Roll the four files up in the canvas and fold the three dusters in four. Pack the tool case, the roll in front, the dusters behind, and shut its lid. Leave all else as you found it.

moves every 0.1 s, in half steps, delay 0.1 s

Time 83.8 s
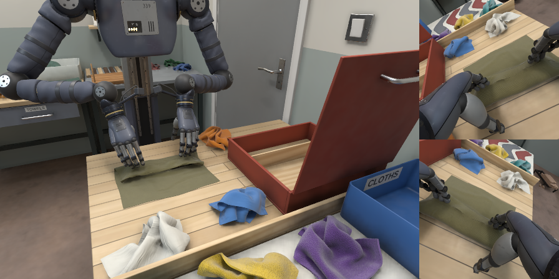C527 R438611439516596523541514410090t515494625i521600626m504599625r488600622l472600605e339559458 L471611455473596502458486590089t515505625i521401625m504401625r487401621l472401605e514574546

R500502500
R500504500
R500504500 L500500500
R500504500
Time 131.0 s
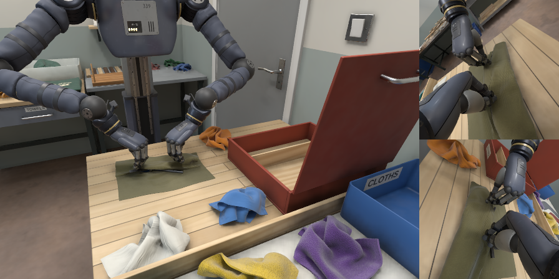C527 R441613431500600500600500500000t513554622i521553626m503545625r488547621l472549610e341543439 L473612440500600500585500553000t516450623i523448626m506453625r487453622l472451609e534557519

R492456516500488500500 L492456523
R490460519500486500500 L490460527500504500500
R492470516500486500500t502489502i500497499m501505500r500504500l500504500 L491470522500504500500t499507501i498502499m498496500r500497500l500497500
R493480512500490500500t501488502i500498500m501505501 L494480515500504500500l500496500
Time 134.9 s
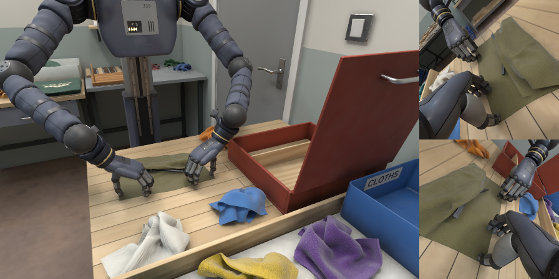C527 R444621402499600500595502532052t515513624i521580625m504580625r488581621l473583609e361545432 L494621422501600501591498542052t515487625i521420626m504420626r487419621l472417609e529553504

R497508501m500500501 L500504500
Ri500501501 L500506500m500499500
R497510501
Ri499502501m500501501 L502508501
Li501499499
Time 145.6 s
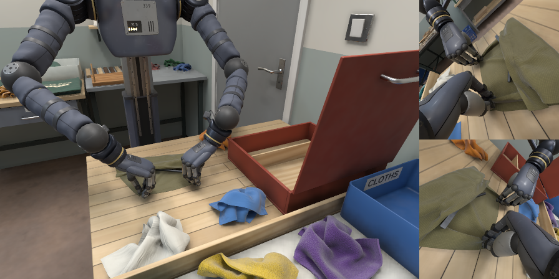C527 R451621402499600500594501535000t515540625i522551626m505549626r488547622l472549609e368546430 L489621417501600500589499545000t514459625i521448626m507450626r487453622l472451610e525553500

R521484457492494494500 L520482458490496497500
R520488454488498493500t505537480 L519486460487498495500
R522490455485500494500i497478489 L518490462485500494500
R520490454485500494500t505537480 L519492460486500493500
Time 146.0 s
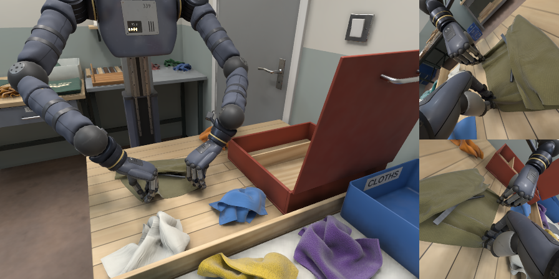C527 R456618392503600493593499537000t515540624i522551626m504548626r488547622l472549609e375545429 L493617408503600492588501547000t514459625i521448626m507450626r487453622l472451610e523551496

R522490455485500494500 L519490460486500493500
R519488456483500493500 L519486460484500492500
R520482458481500490500 L519482460480500492500
R518476462481500490500 L518478462480500492500
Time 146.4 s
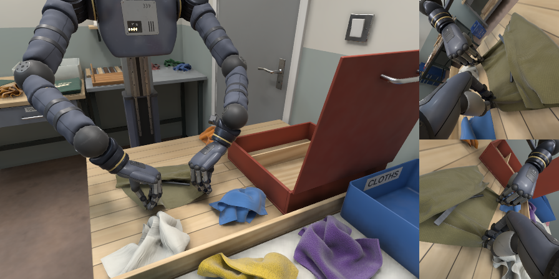C527 R461615382508598481593499538000t515541624i522552626m504548626r488547622l472549609e379544428 L497615399509598481588501547000t514459625i521448626m507450626r487453622l472451610e522549493

R511468474488500493500 L511468474488500493500
R506458489e487478486 L504458488496500498500
R496458507505500503500 L498456508505500503500
R488460523514500507500 L491460525512500507500
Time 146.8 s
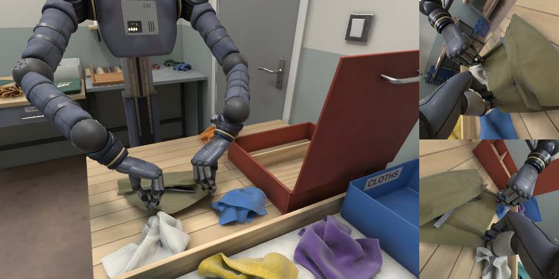C527 R463608378512596475593498538000t515541624i522552626m504548626r488547622l472549609e377540426 L500607394512596475588501547000t514459625i521448626m507450626r487453622l472451610e524547493

R483470536516500508500 L483470536517500507500
R482478543516500508500 L480478542517500507500
R478488545515500506500 L478486545514500507500e522498518
R479492543513500505500 L480494546512500507500
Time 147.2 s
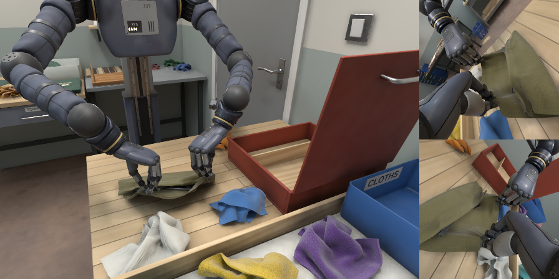C527 R458602387506599487593499538000t515541624i522552626m504548626r488547622l472549609e371538425 L495601404506599486588501547000t513459625i521448626m507449626r487453622l472451610e529546496

R482496538511500506500 L482498538511500506500
R488496527507500504500 L486496527507500504500
R493500514 L495498513
L500500504502500501500
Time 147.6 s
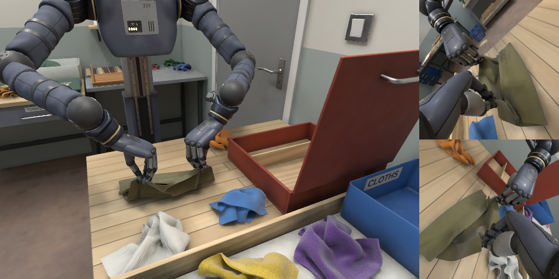C527 R455601393504600492593500538000t515541624i522552626m504548626r488547622l472549609e367538426 L492600410504600491588501547000t513459625i521448626m507449626r487453622l472451610e531547499

hold
hold
hold
hold
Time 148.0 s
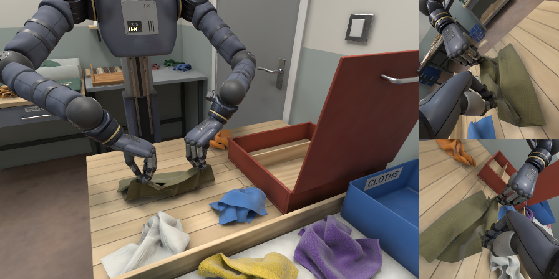C527 R455601393504600492593500538000t515541624i522552626m504548626r488547622l472549609e367538426 L492601410504600492588501547000t513459625i521449626m507449626r487453622l472451610e531547499

hold
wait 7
R501500503 L499500502
R497500510502500501500 L495502509502500501500
R492502520504500502500 L492502520
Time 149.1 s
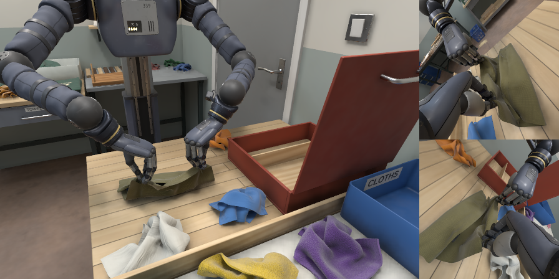C527 R455601394504600492593500538000t515541624i522552626m504548626r488547622l472549609e367538426 L492601410504600492588501547000t513459625i521449626m507449626r487453622l472451610e531547499

R486504531504500502500 L485504533504500502500
R481504540504500502500 L481504540505500503500
R479504543506500501500 L479504543506500501500
R479504543506500501500 L478506545506500501500
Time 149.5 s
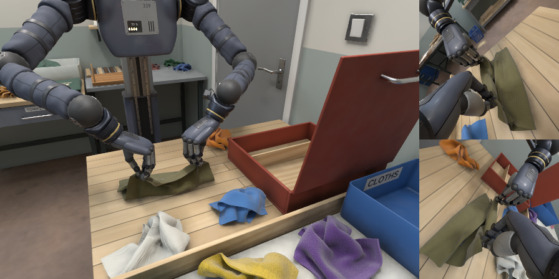C527 R452602401502600495593500538000t515541624i522552626m504548626r488547622l472549609e361539428 L489602417502600495588500547000t513459625i521449626m507449626r487453622l472451610e533549504

R481504544505500503500 L478506545505500503500
R481504544505500503500e472494506 L478506545505500503500
R481504544 L479504543505500503500
R481502544504500502500 L480502546
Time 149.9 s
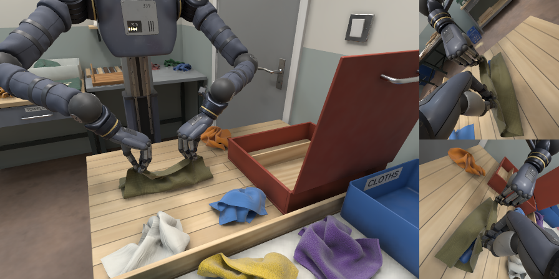C527 R447603411500600499593500538000t515541624i522552626m504548626r488547622l472549609e355538429 L483603428500600499588500547000t513459625i521449626m507449626r487453622l472451610e535551510

R478502545 L478500545502502501500
R478498545 L478500545
R480498546 L478498545
R480498546 L480498546
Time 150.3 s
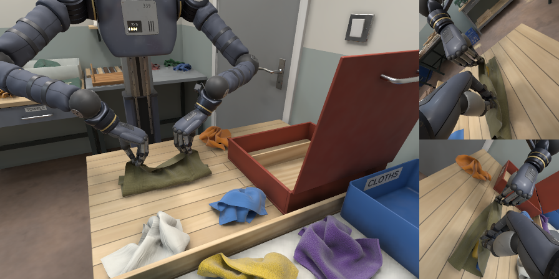C527 R443603421500600500593500538000t515541624i522552626m504548626r488547622l472549609e348538432 L479603438500600500588500547000t513459625i521449626m507449626r487453622l472451610e537553517

R480498546 L480498546
R478498545 L480500546
R478498545 L478498545
R478500545 L478498545e510500523
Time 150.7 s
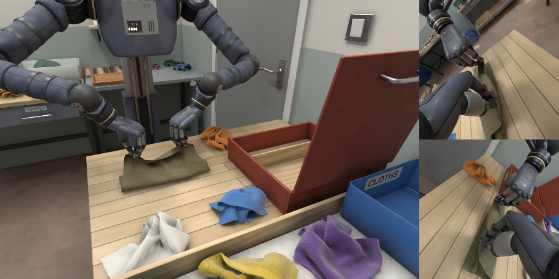C527 R439603430500600500593500538000t515541624i522552626m504548626r488547622l472549609e342537435 L475603447500600500588500547000t513459625i521449626m507449626r487453622l472451610e539554523

R478498545 L478498545
R480498546 L480498546
R481494544 L478496545
R478492545 L479492543
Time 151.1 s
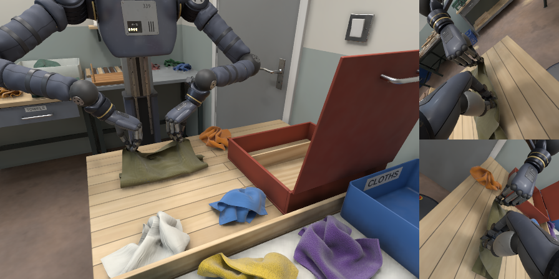C527 R434602439500600500593500538000t515541624i522552626m504548626r488547622l472549609e336536438 L470602456500600500588500547000t513459625i521449626m507449626r487453622l472451610e541554529

R478488545 L479486543
R480484542e477484508 L482484543
R485486533 L487486534
R491488522 L490490524
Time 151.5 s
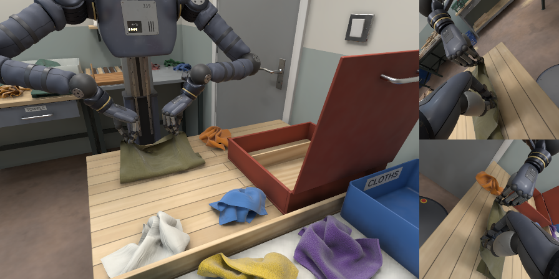C527 R430599448500600500593500538000t515541624i522552626m504548626r488547622l472549609e331534440 L466599465500600500588500547000t513459625i521449626m507449626r487453622l472451610e542554533

R495496513 L493494512
hold
R500500500
hold
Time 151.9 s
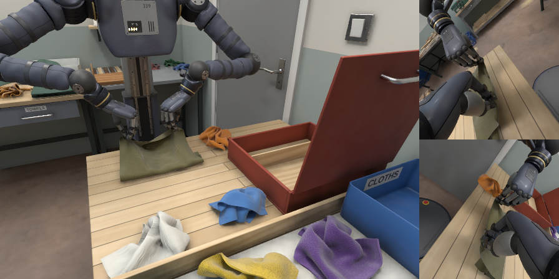C527 R429598451500600500593500538000t515541624i522552626m504548626r488547622l472549609e330533441 L465598468500600500588500547000t513459625i521449626m507449626r487453622l472451610e542554534

hold
hold
R504490493 L505492491
R509480482 L509480482
R513468471 L513468471
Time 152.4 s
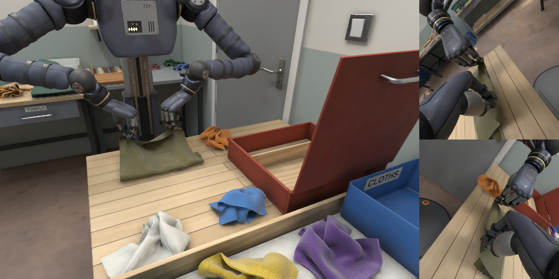C527 R430596448500600500593500538000t515541624i522552626m504548626r488547622l472549609e331533440 L466595465500600500588500547000t513459625i521449626m507449626r487453622l472451610e542553533

R517462464 L517460464
R520460458 L520460458
R520462454 L519462456
R521464452 L521466452
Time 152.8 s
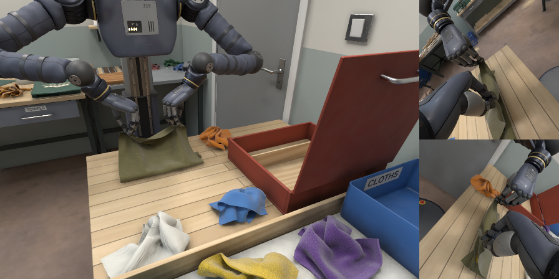C527 R434587439500600500593500538000t515541624i522552626m504548626r488547622l472549609e334531436 L470587456500600500588500547000t513459625i521449626m507449626r487453622l472451610e543550526

R523468451 L523470451
R523472451 L524472450
R523476451 L522474450
R520480458 L519480460
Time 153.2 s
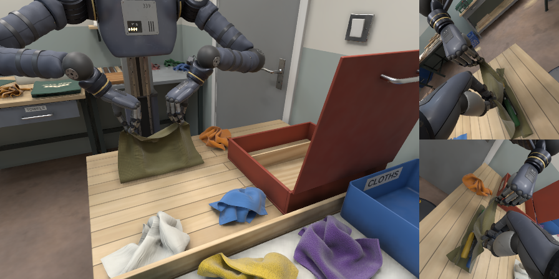C527 R439582430500600500593500538000t515541624i522552626m504548626r488547622l472549609e340530432 L475582447500600500588500547000t513459625i521449626m507449626r487453622l472451610e543547518

R513486471 L513486471
R505492487 L507492486
R502498496
hold
